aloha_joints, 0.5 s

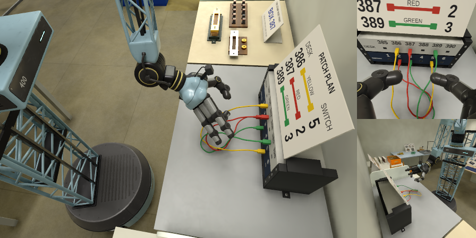R joints -9 52 -14 129 8 -55 103, 741 -99 1067, 81 -22 -54, -26 -96 0, 49, tips 0 -37 159, 30 125 156, 0 35 161, -30 123 158. Torso joints 758. Camera 586 -493 1625, -2 55 -83, 99 -11 -9
[-0.153, 0.916, -0.252, 2.251, 0.133, -0.967, 1.805, 0.32, 0.000, -0.037, 0.159, 0.030, 0.125, 0.156, 0.000, 0.035, 0.161, -0.030, 0.123, 0.158, 0.758]

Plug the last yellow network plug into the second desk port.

done
